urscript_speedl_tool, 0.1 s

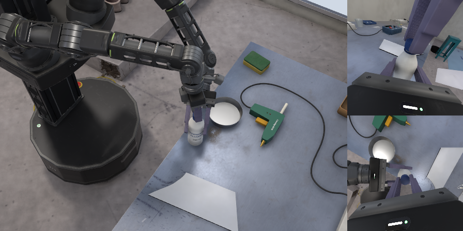R 73 1128 739, 12 99 -4, 20 -7 -98, 29. L 71 1212 724, -14 38 -92, -99 0 15, 54. Camera 1301, 0 84 55, 100 0 0

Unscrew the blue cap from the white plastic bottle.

speedl(in_tool([-0.008, 0.000, -0.001, -0.01, 0.00, -2.03]), a=5) # right
rq_move(208) # right
speedl(in_tool([0.000, 0.000, 0.000, 0.00, 0.00, 0.00]), a=5) # left
rq_move(141) # left
